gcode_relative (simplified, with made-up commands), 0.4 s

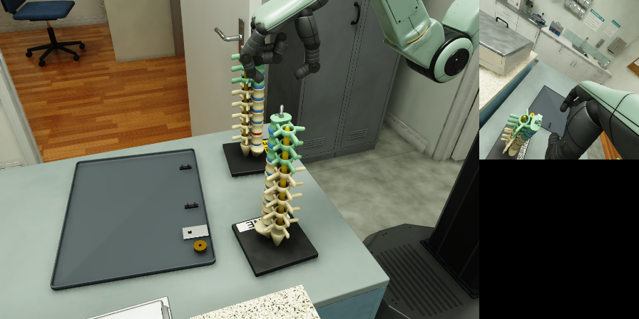R 712 34 390, 1 5 -100, 98 -19 0, 34, tips 21 20 134, 21 93 138, 7 52 89, -13 49 80. Base. Camera 985 610 686, -26 -75 -60, -95 32 0

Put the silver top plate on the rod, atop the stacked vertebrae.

G91 G1 X0.0 Y0.0 Z0.0 A0.0 B0.0 C0.0 S24.9
M100 (thumb) 0.0 3.2 -0.1
M100 (index) 0.3 -3.5 -1.0
M100 (base) 13.4 0.0 0.0
